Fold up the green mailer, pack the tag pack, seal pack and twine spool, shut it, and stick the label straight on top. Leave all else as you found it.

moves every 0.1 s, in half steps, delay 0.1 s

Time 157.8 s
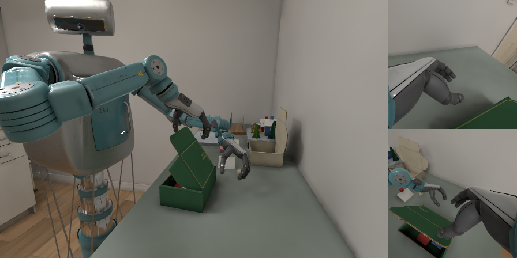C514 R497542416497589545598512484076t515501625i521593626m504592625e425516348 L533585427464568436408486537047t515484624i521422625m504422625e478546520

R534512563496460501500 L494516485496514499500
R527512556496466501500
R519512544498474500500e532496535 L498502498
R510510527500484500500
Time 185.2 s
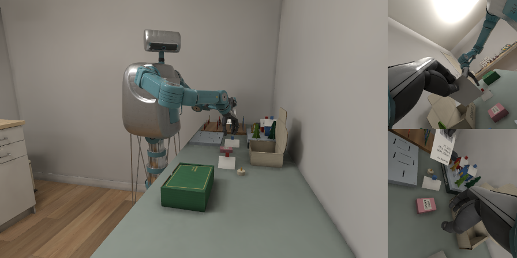C514 R547572530499600500579501562041t515519624i521575625m504575625e476517466 L556550594485558420510582557000t515459624i521448625m504448625e508551679

hold
L500500500
B500499500
B499495500
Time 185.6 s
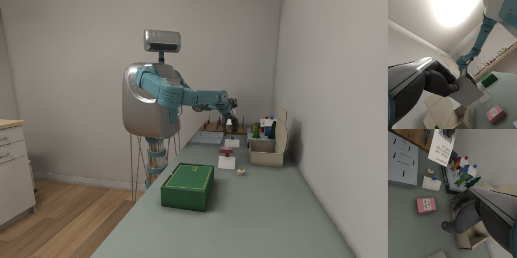C514 R547571531499600500579501562041t515519624i521575625m504575625e476517466 L556551594483557420512582556000t515459624i521448625m504448625e509551678

B498488500
B497480500
B496473499
B494466499
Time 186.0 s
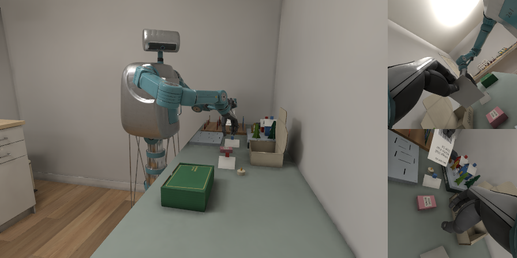C514 R545571526499600500579501561041t515519624i521575625m504575625e475517461 L554551589483557420512582556000t515459624i521448625m504448625e507551673

B493460499
B493454500
B492449500
B491444499
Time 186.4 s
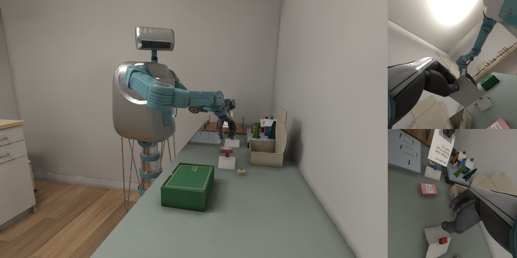C514 R539571509499600500579501561041t515519624i521575625m504575625e468517445 L547551572483557420512582556000t515459624i521448625m504448625e501551656

B490440499
B490437499
B490435499
B489433499
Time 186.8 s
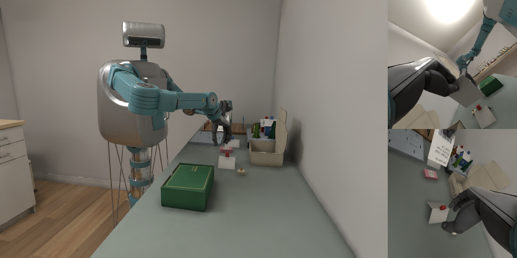C514 R529571484499600500579501561041t515519624i521575625m504575625e458517419 L538551547483557420512582556000t515459624i521448625m504448625e491551631

B489432499
B489431499
B489432499
B489434499
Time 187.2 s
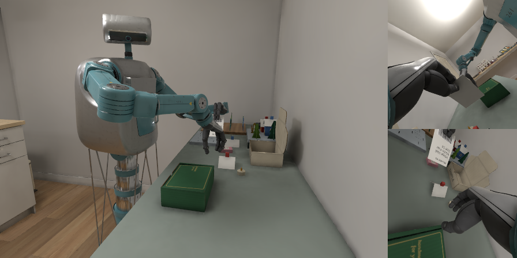C514 R517571454499600500579501561041t515519624i521575625m504575625e446517390 L526551517483557420512582556000t515459624i521448625m504448625e480551602

B490437499
B490440499
B491443499
B492447499
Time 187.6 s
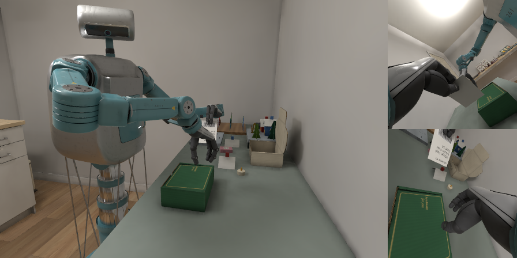C514 R506572427499600500580501561041t515519624i521575625m504575625e435517363 L516551490482557420512582556000t515459624i521448625m504448625e469551575

B492453499
B493459499
B494465500
B496471500
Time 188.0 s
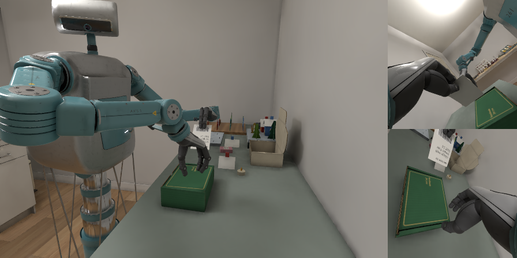C514 R498572406499600500580500560041t515519624i521575625m504575625e426517343 L507551469482557420512582556000t515459624i521448625m504448625e461551554

B497478500
B498485500
B499493500
hold
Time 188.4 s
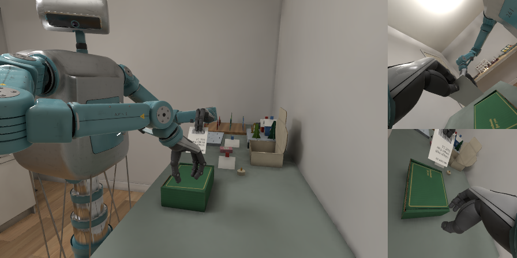C514 R494572397499600500580500560041t515519624i521575625m504575625e422517333 L504551459482558420512582556000t515459624i521448625m504448625e458551544

hold
hold
hold
L499502492
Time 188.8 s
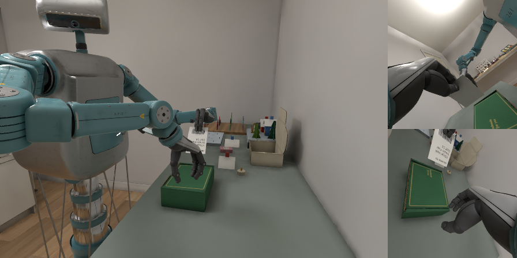C514 R494572396499600500580501560041t515519624i521575625m504575625e422517333 L504551459482557420512582556000t515459624i521448625m504448625e458551544

L491508455
L482518414
L478534396
L481546402500498500500
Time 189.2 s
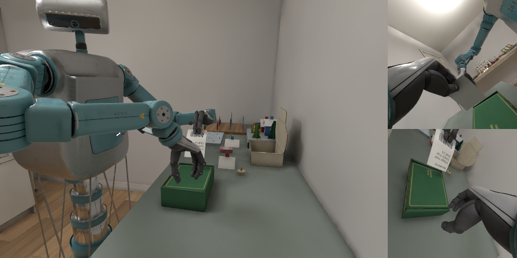C514 R494572396499600500580501560041t515519624i521575625m504575625e422517333 L502553450482557420512582556000t515459624i521448625m504448625e458554539

L485550428e497520454
L491548455t500488496
L497542480
L499538496
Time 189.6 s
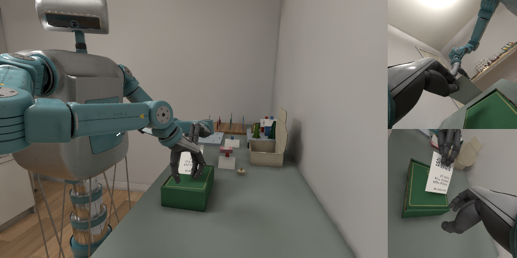C514 R494572396499600500580501560041t515519624i521575625m504575625e422517333 L498563434483557420512582556000t515459624i521448625m504448625e457558528

L502534514
R501502506 L504534528
R501508530500502500500 L507538531
R501514559500506500500 L506538527
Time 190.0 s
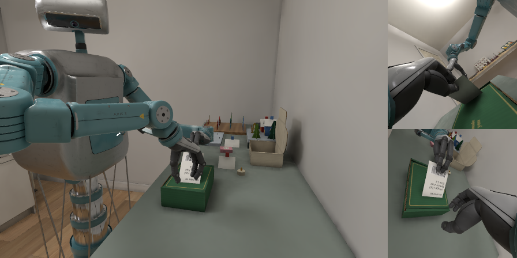C514 R494572396499600500580501560041t515519624i521575625m504575625e422518333 L498570436483557420512582556000t515459624i521448625m504448625e456560527

R501516573500506500500 L505538521
R501516573500506498500 L502536516
R501514559500506498500 L502532510
R501510542502506500500 L501526506
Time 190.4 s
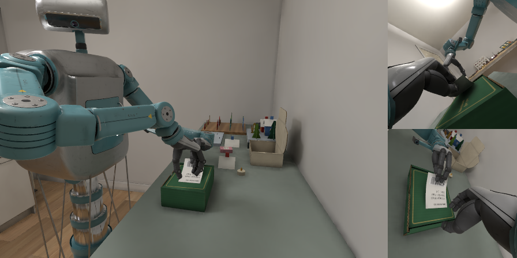C514 R495575410500600500582500557041t515519624i521575625m504575625e430522339 L500578440483557420512582556000t515459624i521448625m504448625e455561527

R499506520500504500500 L500516502
hold
R500500500
hold
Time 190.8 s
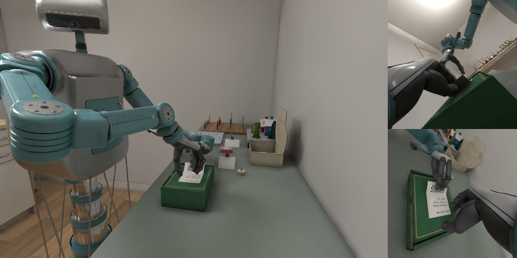C514 R495576416500600500584500555041t515519624i521575625m504575625e433524343 L500582441483557420512582556000t515459624i521448625m504448625e454561526

hold
L500500500
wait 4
L500500502
hold
